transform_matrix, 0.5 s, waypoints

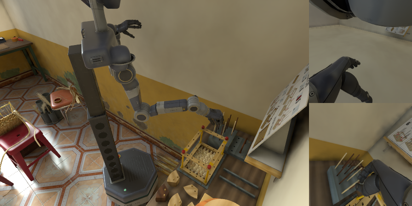R 573 -358 194, 24 -7 -97, 93 -26 25, 9, tips 14 30 125, 16 58 126, 5 50 122, -10 40 66, -21 39 60. L 280 317 601, 89 -2 -45, -35 58 -73, 96, tips 15 12 123, 21 -106 124, 4 -106 125, -13 -107 122, -28 -104 102. Base. Camera -6 -992 980, 23 76 -62, 95 -32 -5
right matrix: 0.266 0.934 0.239 0.573 0.964 -0.257 -0.066 -0.358 0.000 0.248 -0.969 0.194; gripper: 0.009; thumb: 0.014 0.030 0.125; index: 0.016 0.058 0.126; middle: 0.005 0.050 0.122; ring: -0.010 0.040 0.066; little: -0.021 0.039 0.060
left matrix: -0.277 -0.351 0.894 0.280 -0.811 0.584 -0.022 0.317 -0.515 -0.732 -0.447 0.601; gripper: 0.096; thumb: 0.015 0.012 0.123; index: 0.021 -0.106 0.124; middle: 0.004 -0.106 0.125; ring: -0.013 -0.107 0.122; little: -0.028 -0.104 0.102
base: 0.000 0.000 0.000

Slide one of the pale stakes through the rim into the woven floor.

right matrix: 0.266 0.933 0.240 0.570 0.964 -0.258 -0.066 -0.356 0.000 0.249 -0.968 0.188; gripper: 0.008; index: 0.016 0.058 0.125; ring: -0.010 0.040 0.067
left matrix: -0.276 -0.351 0.895 0.280 -0.812 0.584 -0.022 0.318 -0.515 -0.732 -0.446 0.601
